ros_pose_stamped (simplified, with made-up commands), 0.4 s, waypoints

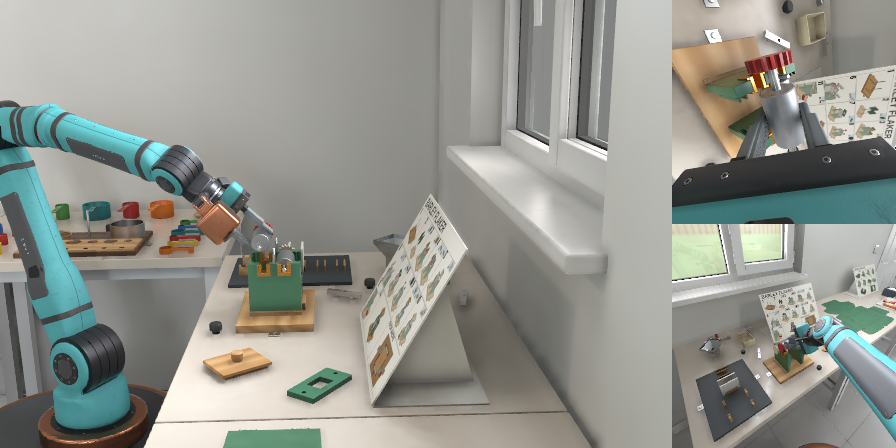R 530 -34 161, 71 20 -67, 65 18 74, 38. Camera 1094 -1551 586, -25 94 -24, 97 25 -2
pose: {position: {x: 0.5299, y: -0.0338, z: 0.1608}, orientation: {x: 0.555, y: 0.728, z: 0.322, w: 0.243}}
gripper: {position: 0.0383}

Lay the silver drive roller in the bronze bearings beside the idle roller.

pose: {position: {x: 0.5378, y: -0.0376, z: 0.1393}, orientation: {x: 0.548, y: 0.722, z: 0.336, w: 0.256}}
gripper: {position: 0.0283}
